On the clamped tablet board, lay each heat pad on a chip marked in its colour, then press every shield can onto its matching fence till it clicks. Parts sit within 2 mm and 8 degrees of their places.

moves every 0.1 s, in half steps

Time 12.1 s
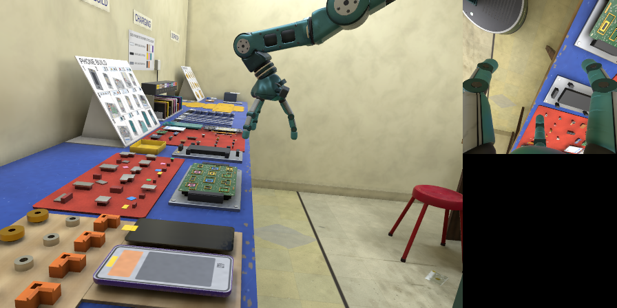C515 R525541474500600500402500519148t500416653i573542653m427542653e563460450

hold
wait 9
B500500506
B500500521
R500500498 B500500539
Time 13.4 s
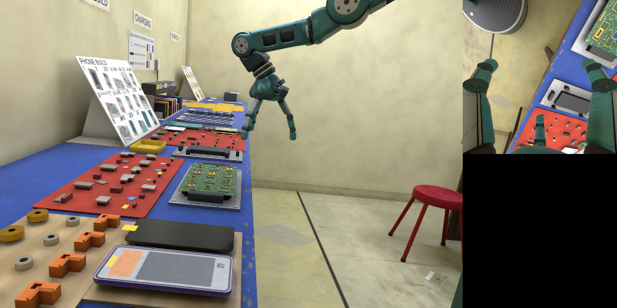C515 R523541469500600500401500515148t500416653i573542653m427542653e562460448

R498500496 B500500552
B500500556
B500500550
B500500535
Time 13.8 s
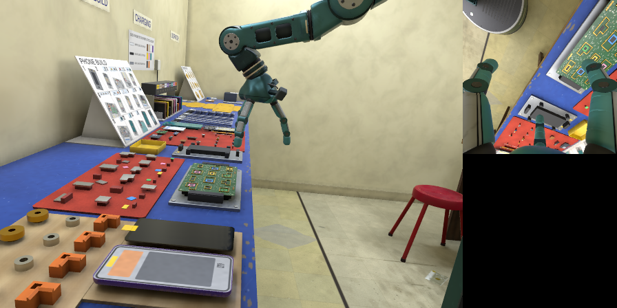C515 R516541449500600500400500500148t500416653i573542653m427542653e558460434

B500500517
R501500504 B505500506
R501500504 B515500508
B526500516
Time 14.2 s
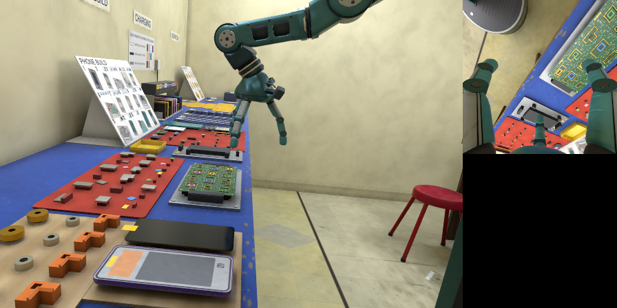C515 R512541445499600500400499496148t500416653i573542653m427542653e555460431

B537501524
B546501530
R493504496 B553502534
B559502538
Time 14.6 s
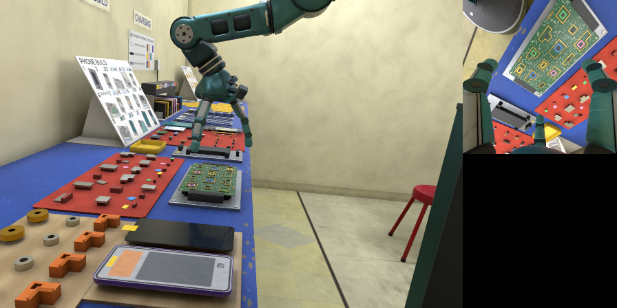C515 R488541430500600500401500487148t500416653i573542653m427542653e535460422

B563502541
B566502542
B565503543
B562503541
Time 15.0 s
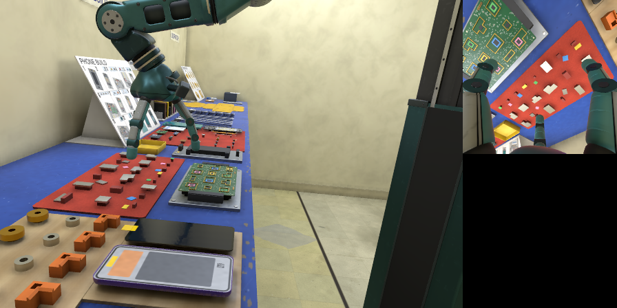C515 R459541407500600500404500474148t500416653i573542653m427542653e507460405

B559502537
B553502532
B545501529
B535501523
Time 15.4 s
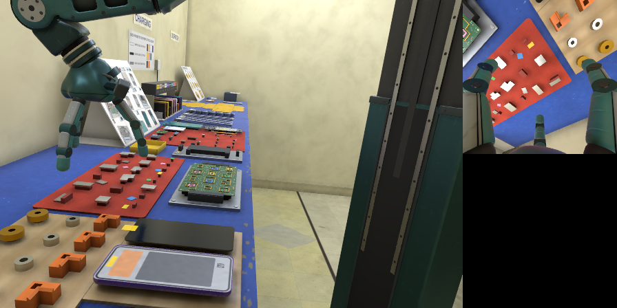C515 R438542387500600500406500465148t500416653i573542653m427542653e485459389

B525501516
R505496503 B514501509
hold
hold
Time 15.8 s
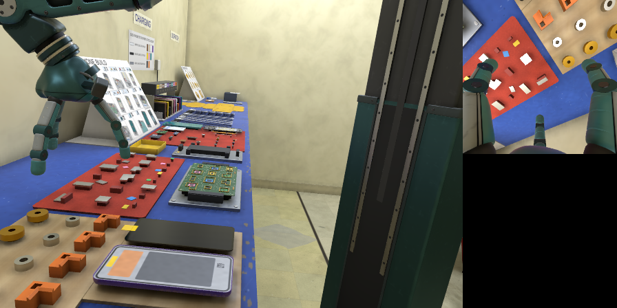C515 R434541382500600500407500462148t500416653i573542653m427542653e479460383

hold
hold
hold
hold
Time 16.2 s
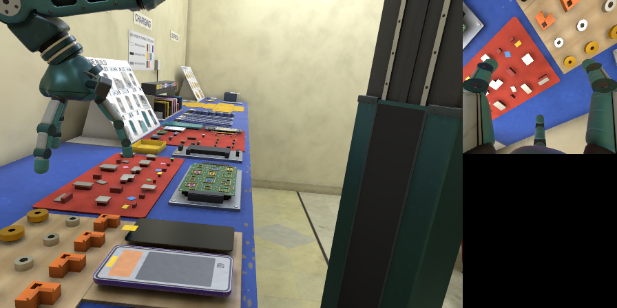C515 R434541383500600500407500463148t500416653i573542653m427542653e479460384

hold
hold
hold
R492504501498496506500t500505500i496498500m504498500 B500500500
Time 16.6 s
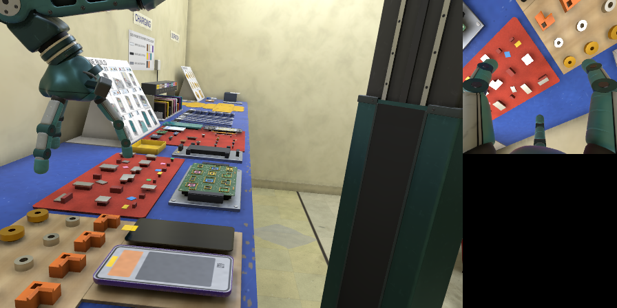C515 R434541383499600500407499462148t500416653i573542653m427542653e479460383

R482508502498492513500t500510500i491495500m509495500
R483508503498488513500t500511500i490494500m510494500
R489506505499486512500t500509500i491495500m509495500
R494506508500484510500t500507500i491495500m509495500
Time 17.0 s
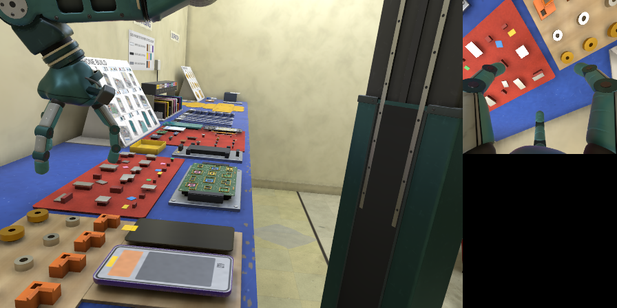C515 R431543384490600498412491454125t500429653i561535653m439535653e484465384

R499506512500482510500t500505500i491495500m509495500
R504506512501480508500t500505500i491495500m509495500
R508506513503478507500t500506500i491495500m509495500
R511504515503476507500t500508500i490494500m510494500
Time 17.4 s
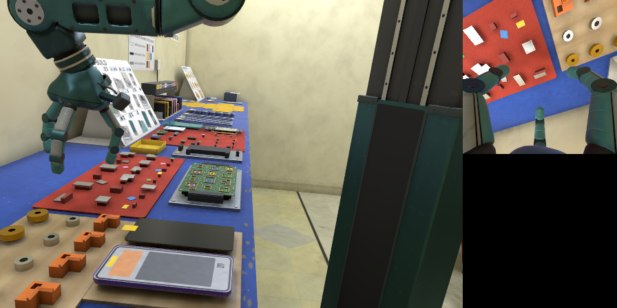C515 R432544386485599497421486440103t500436653i550529653m450529653e490472385

R516502519504476505500t500508500i490494500m510494500
R523502519506476502500t500508500i490494500m510494500
R528504520507474500500t500508500i490494495m510494495
R534504521506474499500t500508500i490494490m510494490
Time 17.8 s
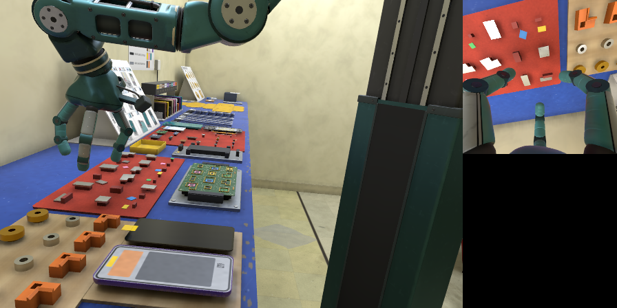C515 R437545391484599498435488425076t500447653i537521650m463521650e499480386

R537502524507474497500t500508499i490494486m510494486
R540502523506476495500t500511495i490494488m510494488
R542502520506478495500t500512491i490494493m510494493
R542502520505480493500t500511489i491495497m509495497
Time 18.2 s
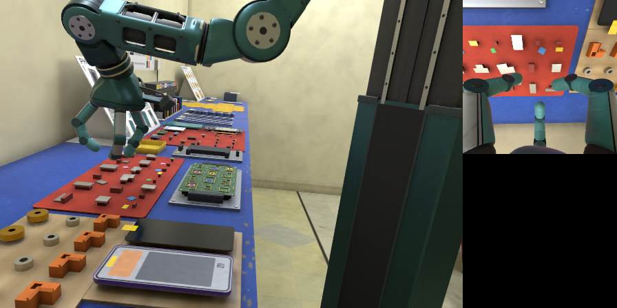C515 R445545395487599499447492415051t500458648i526515637m474515637e509486388

R543502518503480492500t500512488
R545502517503482492500t500511492i495497500m505497500
R545504517503484492500t500508496i496498500m504498500
R545504517503486492500t500506499i496498500m504498500
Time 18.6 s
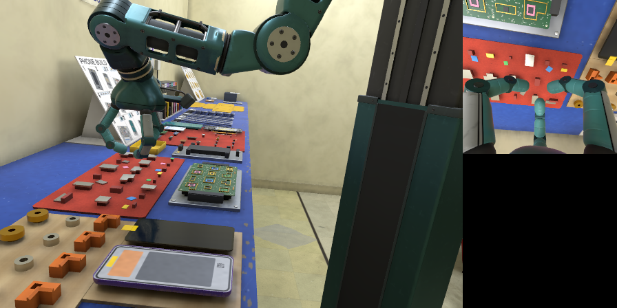C515 R456545399494600500460497408030t500473637i518511637m482511637e517490389

R544502514501486491500t500505500
R544502514501486491500t500504500
R546504515500484493500t500502500
R543504518499478494500t500505498i494497497m506497497
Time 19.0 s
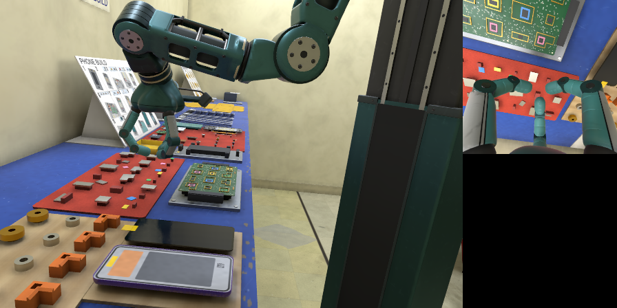C515 R466546403499600500472499404023t500477637i516509636m484509636e526493390

R540504523501472498500t500502500i500500501m500500501
R537506524500470500500t500503499i497498498m503498498
R534506521500472500500t500501501i503502501m497502501
R524504514500480500500
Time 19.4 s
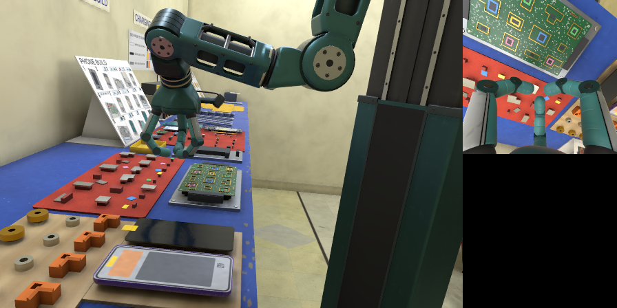C515 R474547407500600499493499400019t500481636i515508635m485508635e537495392

R513502509502488501500
R505502503
hold
R500500500
hold
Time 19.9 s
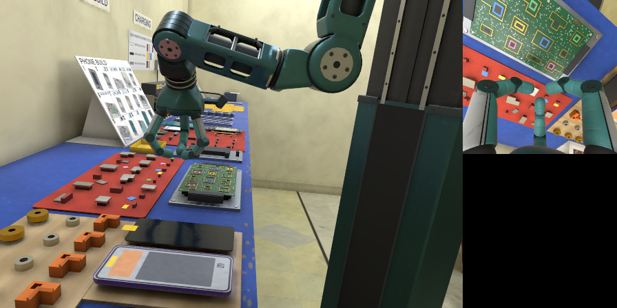C515 R475547408500600500496500400022t500481636i517510636m483510636e540495392

R498502499
R490508486
R479514471
R466524454
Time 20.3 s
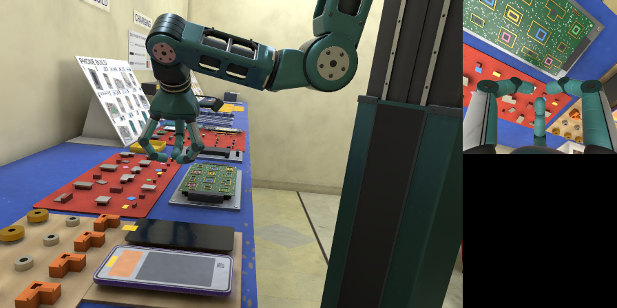C515 R472550404500600500496500400022t500481636i517510636m483510636e538495391

R455530442498502499500
R449530433
R451526431500502500500
R454526436
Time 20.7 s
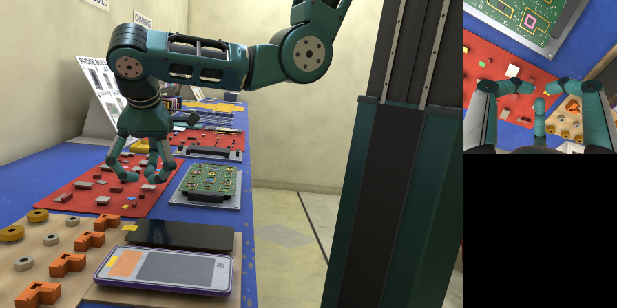C515 R461556390500600500495500400022t500481636i517510636m483510636e526493387

R460528445499502502500
R474524464
R487518481
hold
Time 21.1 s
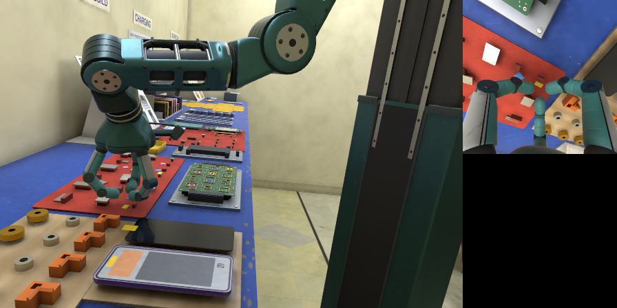C515 R456561383500600500494500400022t500481636i517510636m483510636e518489383

hold
hold
R498516499
R498530496500502500500
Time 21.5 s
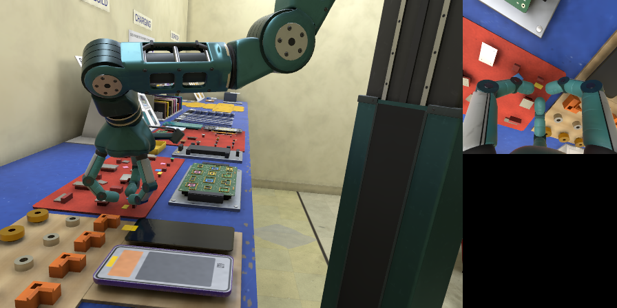C515 R456563383500600500494500400022t500481636i517510636m483510636e517489383

R498526496
R498514499
R500508500500500500500
R500504500
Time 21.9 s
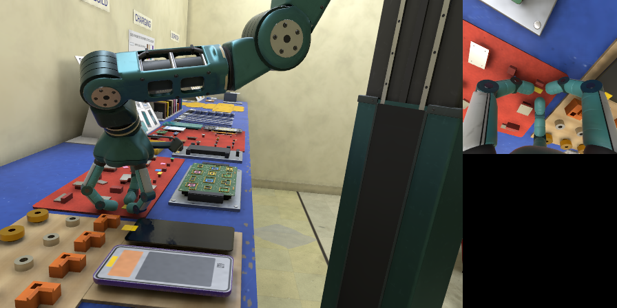C515 R456566382500600500493500400021t500481636i517510636m483510636e515488382

R500502497
R501502496
R501502496
Ri500500501
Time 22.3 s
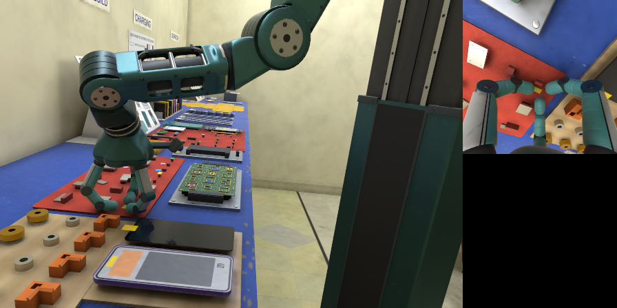C515 R456566382500600500493500400022t500481636i517510636m483510636e515488382

Rt500503500i498499500m502499500
Rt500505500i496498500m504498500
hold
Rt500504500i496498500m504498500
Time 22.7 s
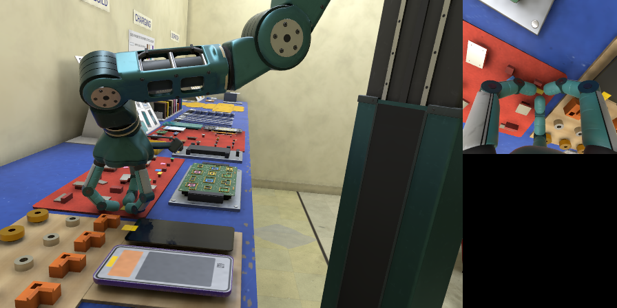C515 R456566381500600500493500400014t500485636i513508636m487508636e515488382

Rt500504500i496498500m504498500
Ri496498501m504498501
Rt500504501i499499501m501499501
R500502500t500500499i498499498m502499498
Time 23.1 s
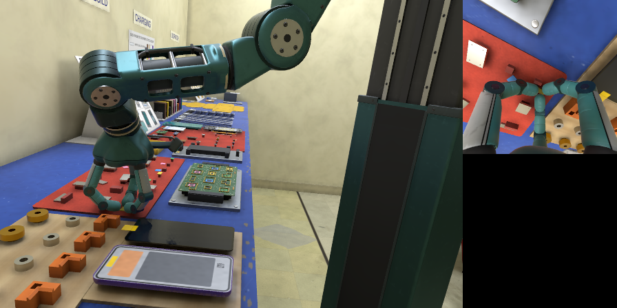C515 R456566381500600500493500400009t500488637i512507637m488507637e515488382

hold
Ri499499498m501499498
Rt500499500
hold
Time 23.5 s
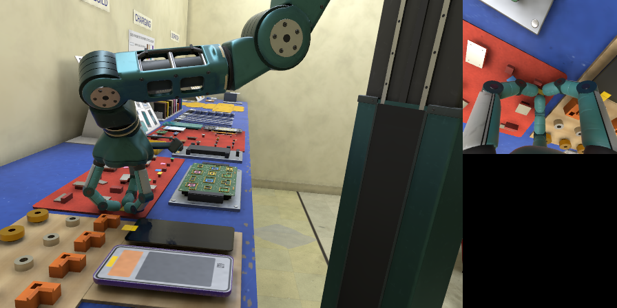C515 R456566381500600500493500400010t500488636i512507636m488507636e515488382

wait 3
R500500500
hold
R498502499
hold
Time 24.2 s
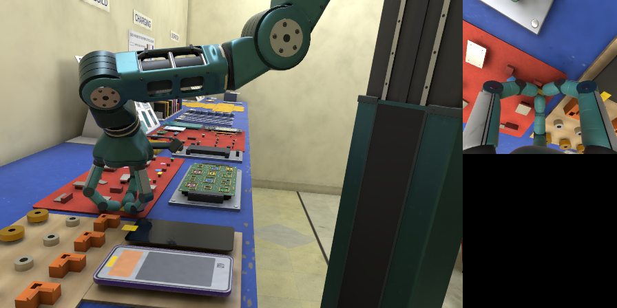C515 R456566381500600500493500400010t500488636i512507636m488507636e515488382

R497502500
hold
hold
R498496499
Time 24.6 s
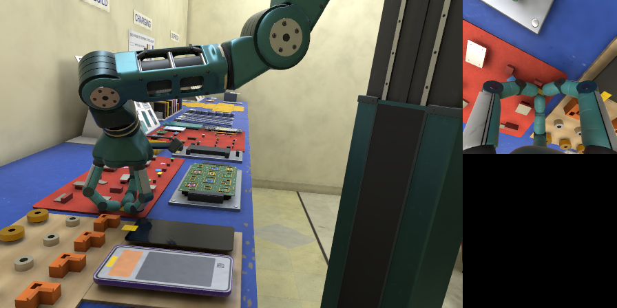C515 R456566381500600500493500400010t500488636i512507636m488507636e515488382

R498488499
R502480501
R504476505
R507480507
